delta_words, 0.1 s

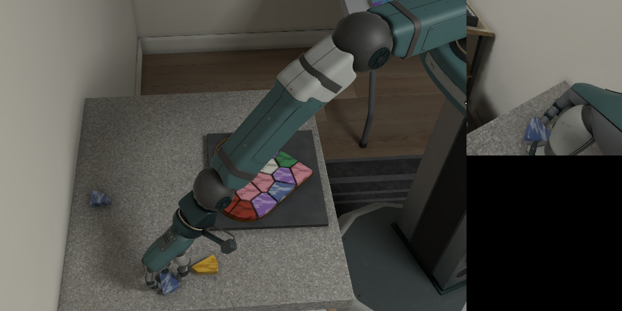R -124 1045 545, 3 100 -8, -92 -1 -39, 16, tips 15 25 124, 16 67 125, 6 44 72. Base. Camera 1063, 0 77 64, 100 0 0

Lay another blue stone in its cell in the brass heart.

R left 1 away 2 tipnear 8 cw 11 tipright 2 close 15t501511498i501491498m500500497 B500500500
